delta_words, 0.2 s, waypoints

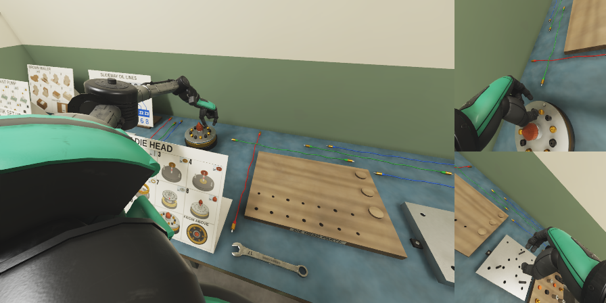R 625 251 138, 1 100 1, 24 -1 97, 31, tips 15 23 124, 24 70 125, 6 70 125, -10 40 66, -21 39 60. L -90 434 694, 0 100 -1, -90 0 -44, 13, tips 14 -27 124, 15 -67 126, 7 -43 70, -10 -40 62, -22 -40 56. Base. Head 43 40. Camera 558, -1 66 75, 100 2 0

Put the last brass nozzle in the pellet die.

R near 1 tipaway 0 open 1t500500499r500500499l500500500 L right 25 up 34 near 33 tipaway 0 open 1t500501500i500500500m500499503r500499503l500500502 B500500500 E496500
